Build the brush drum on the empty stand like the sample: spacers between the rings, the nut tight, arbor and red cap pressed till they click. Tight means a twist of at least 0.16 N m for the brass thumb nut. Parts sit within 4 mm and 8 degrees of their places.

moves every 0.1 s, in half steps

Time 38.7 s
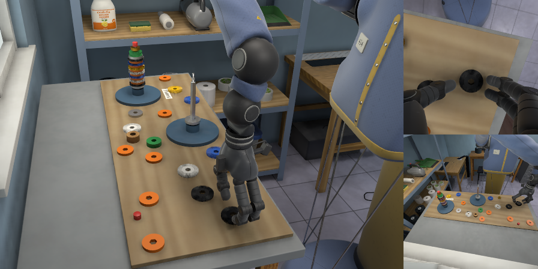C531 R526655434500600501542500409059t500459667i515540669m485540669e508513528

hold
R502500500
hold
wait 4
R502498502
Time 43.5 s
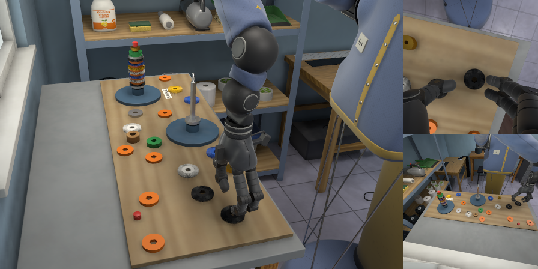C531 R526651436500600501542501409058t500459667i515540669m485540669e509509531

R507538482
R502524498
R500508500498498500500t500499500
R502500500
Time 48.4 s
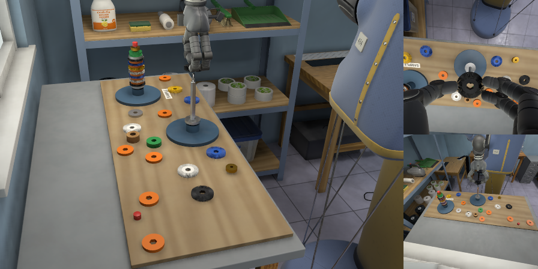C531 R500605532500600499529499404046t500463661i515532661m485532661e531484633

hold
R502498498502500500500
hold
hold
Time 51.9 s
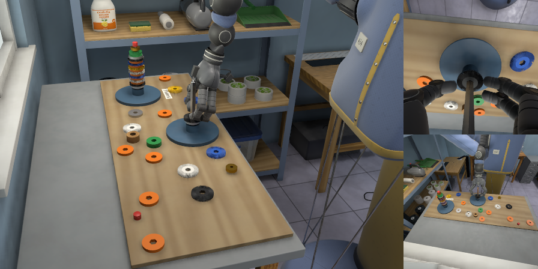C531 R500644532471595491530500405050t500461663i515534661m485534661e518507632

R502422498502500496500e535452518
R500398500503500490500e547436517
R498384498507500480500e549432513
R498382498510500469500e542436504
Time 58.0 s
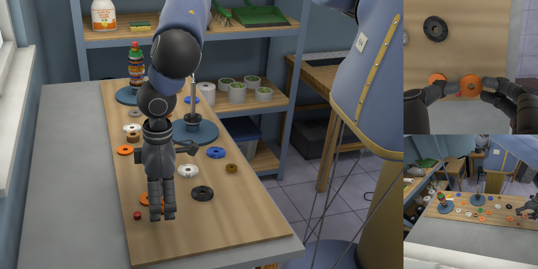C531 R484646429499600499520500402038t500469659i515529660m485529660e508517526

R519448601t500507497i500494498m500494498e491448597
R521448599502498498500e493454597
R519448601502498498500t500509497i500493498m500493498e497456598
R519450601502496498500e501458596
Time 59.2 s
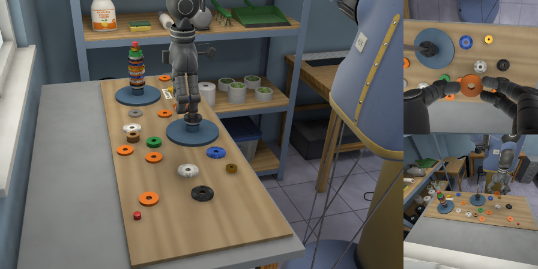C531 R494615492500600499526499403038t500469659i515529660m485530660e514488590

R519452601502498500500e539474598
R519454601502498500500e541478598
R519458601502496500500e545482598
R520462603e547486598
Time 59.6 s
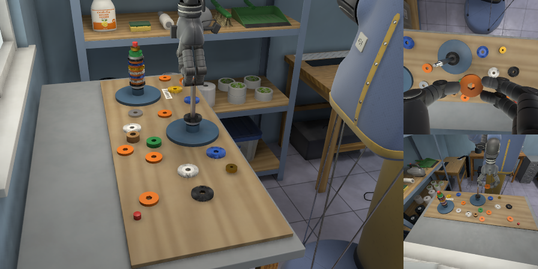C531 R497607513499600499528500404038t500469659i515529660m485530660e523483612

R519470601502498498500e547494594
R519480591502498498500e543500586
R514496569
R510508544
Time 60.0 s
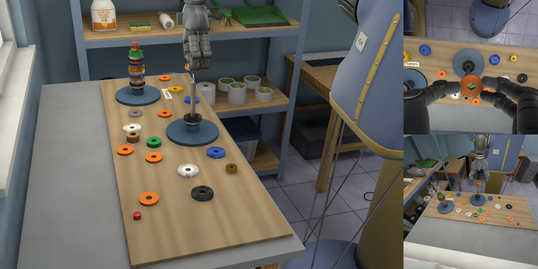C531 R500604531500600499529499404038t500469659i515529660m485530660e531482630

R505510518
R502506504
hold
R502498498502500500500
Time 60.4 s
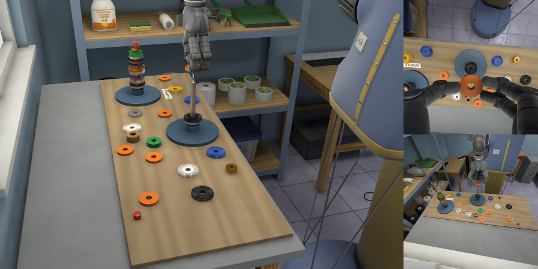C531 R500606532500600500529500404038t500469659i515529660m485530660e531484632

hold
hold
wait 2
R504498496
hold
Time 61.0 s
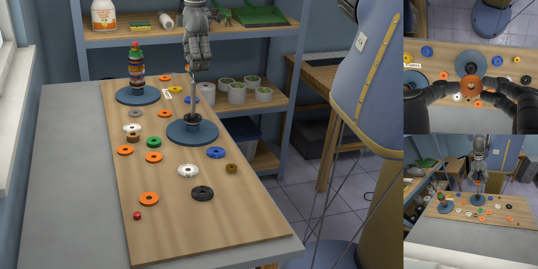C531 R500606532500600500529500404038t500469659i515529660m485530660e531483631

hold
hold
R502518498t500509495i500493497m500493497
R502536500t500508496i500494498m500494498
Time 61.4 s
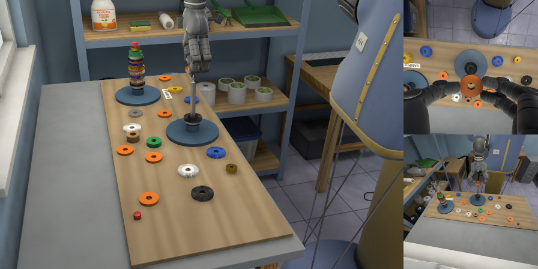C531 R500608532500600501529500404038t500469659i515529660m485530660e531484631

R502546500t500507496i500495498m500495498
R502538498498500502500t500506497e486524505
R504532498t500505497i500496498m500496498e488520503
R504528498i500496499e490518503
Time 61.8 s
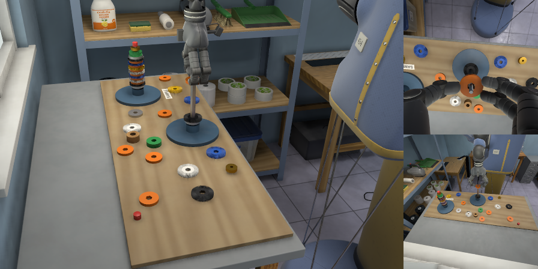C531 R500617532500600500529500404038t500469659i515529660m485530660e527489631

R504538498498500508500
R504550498495500518500t500505498m500496499
R504558500492500528500t500504498i500497499
R506560500490500535500e489540525
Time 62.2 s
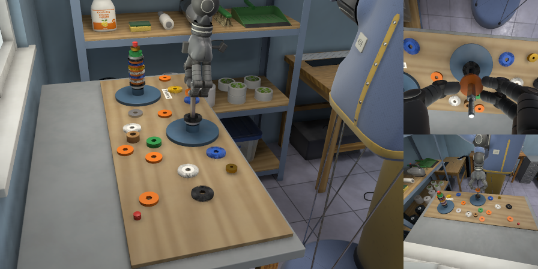C531 R500628532486599496529500404038t500469658i515530661m485530660e525494632

R506564498490500535500m500497499e483544515
R506568498492500528500e474550507
R504564498e472552504
R502552498498500506500e478544501
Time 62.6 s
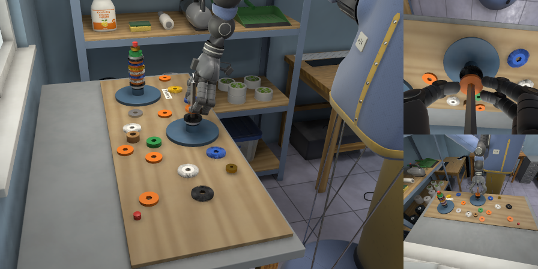C531 R500641532471595491529500404038t500469658i515529660m485529660e520503633

R502532498e486532503
R502512498e496514506
hold
hold
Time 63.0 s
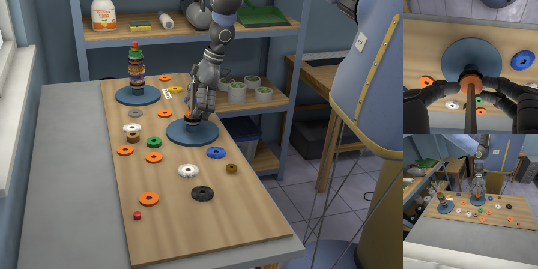C531 R500644532470595491529500404038t500469658i515530660m485529660e518506632

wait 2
Rt500502499i500498499m500499499
R502496498t500500501i500499500m500499500
R502494498t500498500i500502500m500502500
R502490498t500497500i500503500m500503500
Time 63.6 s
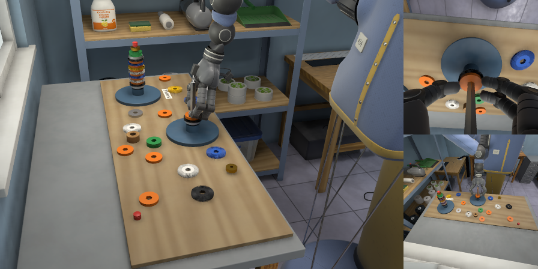C531 R500644532470595491529500404040t500468659i515530660m485530660e518506632

R504476498t500495501i500506502m500507502
R504456498500500498500t500493507i500510509m500510509
R502426498502500494500t500492509
R500402498503500488500e543442518
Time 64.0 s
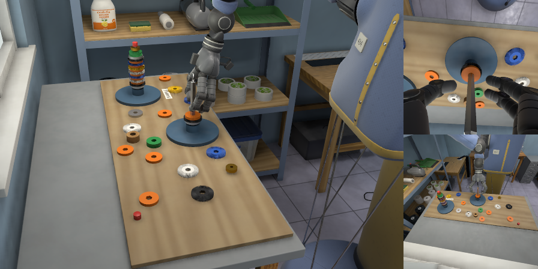C531 R500633532473596492529500404059t500459666i515540669m485540669e522501634

R500388498507500478500e547432510
R500386496510500471500t500499501e540436500
R499386490510502467500e531444486
R497392480510504467500e518448469
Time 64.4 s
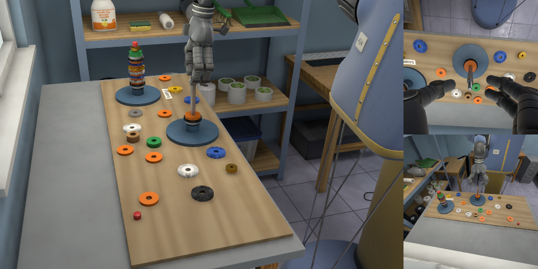C531 R500610531492600497528500404061t500457668i515541669m485541669e530487634

R497424446507512476500e493462438
R497464410503520488500t500501499e467480412
R496494388502526496500e452496398
R496510386500528498500e450508399
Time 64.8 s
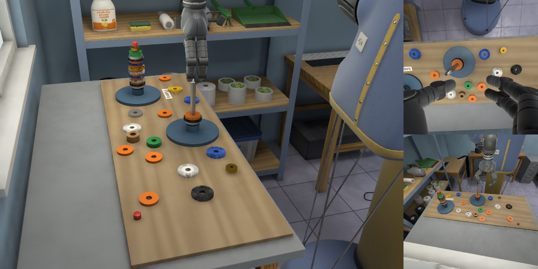C531 R499604513500600500514500401060t500458667i515541669m485541669e526481617

R496528392500528500500e449522405
R499544400500530500500e447534409
R499562410498530500500e447546417
R498576422498530502500e448556427
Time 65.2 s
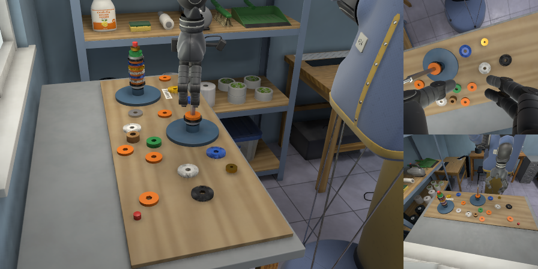C531 R499614493500600501492501400060t500458667i515541669m485541669e516486596

R499590438498528502500e449566439
R499598448498528500500e451572447
R500604456498526500500e453578452
R498604462498524502500e458580456
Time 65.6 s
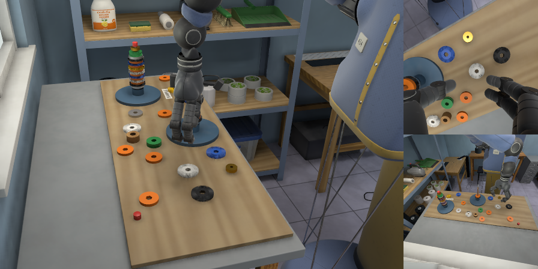C531 R499635483501600501473501404060t500458667i515541669m485541669e507499582

R500600468498520502500e462578462
R501594476498516502500e468572470
R501576488498510502500e477558481
R502554496
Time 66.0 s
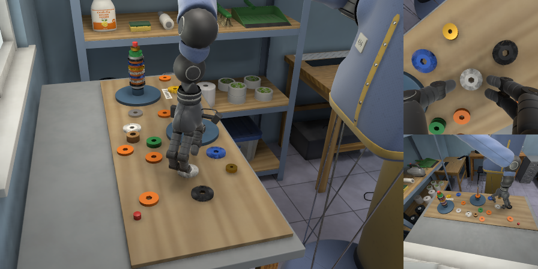C531 R498653479500600500463500407060t500458667i515541669m485541669e501513575

R502526498
R502510498
R502500498
hold
hold
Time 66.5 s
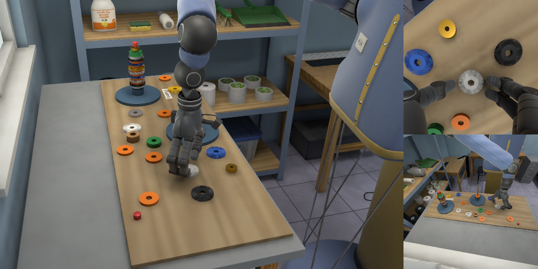C531 R498656479500600500464500407060t500458667i515541669m485541669e500516574

hold
R502512498t500504495i500495493m500495493
R502524498t500504493
R502524498i500495492m500496492
R500514498t500501497i500496496m500496496
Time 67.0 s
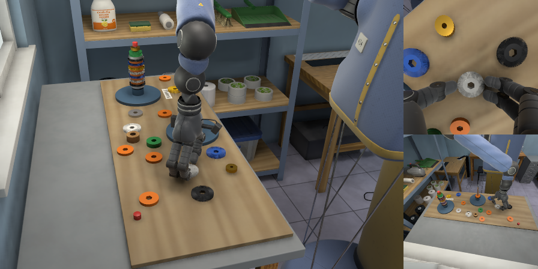C531 R498660479500600500464500407050t500463661i515535662m485535662e499519574

R502506498t500501498i500496498m500496498
Rt500502498i500496499m500496499
Rt500499504i500499500m500499500
Rt500502504i500498499m500498499
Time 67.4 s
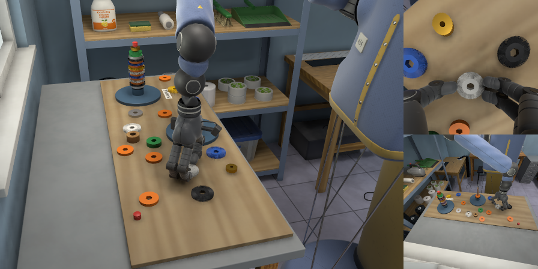C531 R498661478500600500464500407047t500462660i515532660m485533660e498520574

hold
Rt500505498i500496499m500496499
Rt500505497
R502492498t500505497m500495499
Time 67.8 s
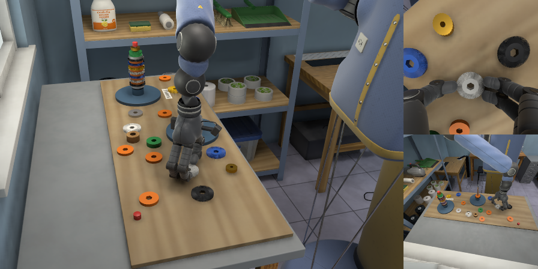C531 R498661478500600500464500407047t500463661i515532660m485533660e498520573

R502482500t500506498i500495499
R502466502500498500500
R502450504500496500500t500507497i500494498m500494498e511468513
R503424512500490500500e519448523
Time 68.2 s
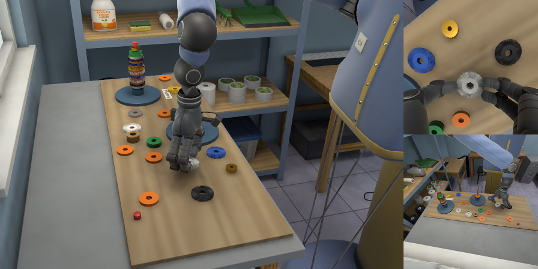C531 R498653479500600500466500406046t500463661i515532660m485532660e500516575

R503404524500482500500e528434535
R504394532502478500500t500509496i500493498m500493498e534426544
R504392532502476500500e537428546
R506392534502476500500e539432548
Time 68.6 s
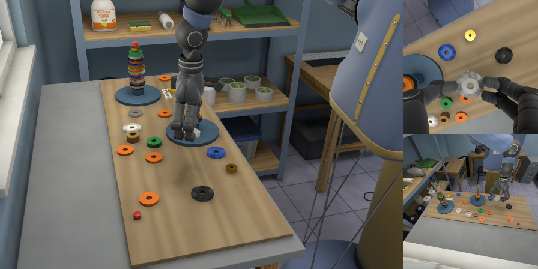C531 R498631486499600500481499402046t500463661i515532660m485532660e507500584

R504394538502476498500t500510495i500492497m500492497e543434552
R505400548502474498500e545438560
R505408560500472500500e548444568
R506422576500472500500e548454580
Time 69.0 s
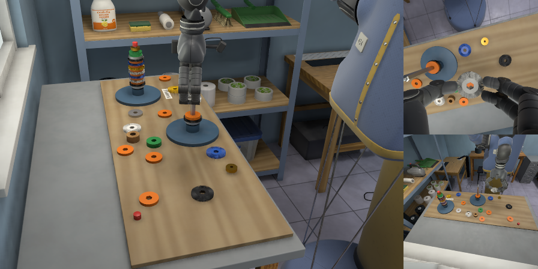C531 R499611497499600499500499400046t500463661i515532660m485532660e516486597

R507438590502472498500e549466587
R507458598502474498500e545482592
R507474602502474500500e543492594
R507488602502476500500e541500590
